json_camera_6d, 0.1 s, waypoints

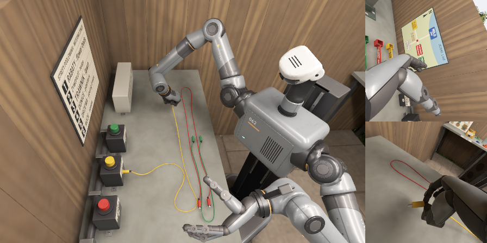R -70 -106 1253, -25 49 83, 95 -4 31, 0, tips 16 36 107, 24 52 109, 6 45 63, -14 43 56. L 39 197 525, -91 -37 16, 40 -86 30, 96, tips 17 13 122, 29 -106 123, 6 -107 125, -18 -107 121. Base. Camera 931, 6 -68 -73
{"right": {"position": [-0.070, -0.106, 1.253], "rotation": [-0.182, -0.871, 0.456, 0.950, -0.037, 0.310], "gripper": 0.000, "thumb": [0.016, 0.036, 0.107], "index": [0.024, 0.052, 0.109], "middle": [0.006, 0.045, 0.063], "ring": [-0.014, 0.043, 0.056]}, "left": {"position": [0.039, 0.197, 0.525], "rotation": [-0.028, -0.338, -0.941, 0.404, -0.865, 0.299], "gripper": 0.096, "thumb": [0.017, 0.013, 0.122], "index": [0.029, -0.106, 0.123], "middle": [0.006, -0.107, 0.125], "ring": [-0.018, -0.107, 0.121]}, "base": [0.000, 0.000, 0.000]}

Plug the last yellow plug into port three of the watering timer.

{"right": {"position": [-0.084, -0.116, 1.260], "rotation": [-0.262, -0.858, 0.442, 0.922, -0.087, 0.378], "gripper": 0.000, "thumb": [0.019, 0.046, 0.103], "index": [0.023, 0.043, 0.103], "middle": [0.006, 0.045, 0.063], "ring": [-0.013, 0.043, 0.056]}, "left": {"position": [0.039, 0.197, 0.525], "rotation": [-0.028, -0.338, -0.941, 0.404, -0.865, 0.299], "gripper": 0.096, "thumb": [0.017, 0.013, 0.122], "index": [0.029, -0.106, 0.124], "middle": [0.006, -0.107, 0.125], "ring": [-0.018, -0.107, 0.121]}, "base": [0.000, 0.000, 0.000]}
